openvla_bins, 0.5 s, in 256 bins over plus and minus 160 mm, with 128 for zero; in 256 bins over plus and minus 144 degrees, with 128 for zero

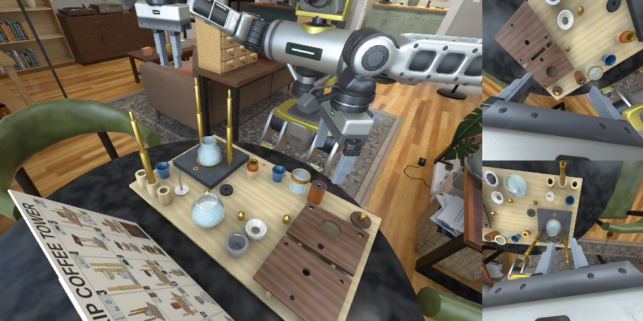R -177 -251 561, -3 76 65, -94 -24 24, 29. L 185 -5 471, -4 77 64, -2 -64 77, 110. Base. Camera 1296, 4 -77 -64

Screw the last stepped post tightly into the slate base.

109 167 95 129 96 101 68 128 128 128 128 128 128 255 128 128 128
